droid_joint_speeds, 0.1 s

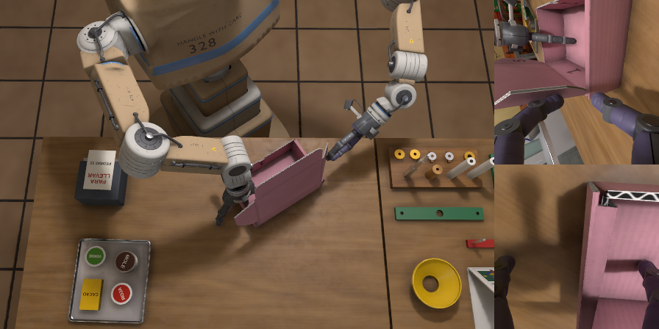R joints 102 15 -120 90 -62 -1 76, 458 -189 819, 17 -5 -98, 3 100 -5, 126, tips 0 -75 146, 0 75 146. L joints 83 36 -95 76 -31 35 55, 498 86 919, 7 -86 -50, 2 51 -86, 28, tips 0 24 146, 0 -21 146. Torso joints 456. Base. Camera 697 -339 2103, -25 18 -95, 57 82 0

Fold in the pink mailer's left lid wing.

[0.00, 0.00, 0.00, -0.01, 0.00, 0.00, 0.00, 0.07, 0.000, 0.000, 0.000, 0.000, 0.000, 0.000, -0.28, 0.22, 0.22, 0.98, 0.32, -1.24, 0.25, 0.76, 0.000, 0.000, 0.000, 0.000, 0.000, 0.000, 0.000, 0.000, 0.000, 0.00]
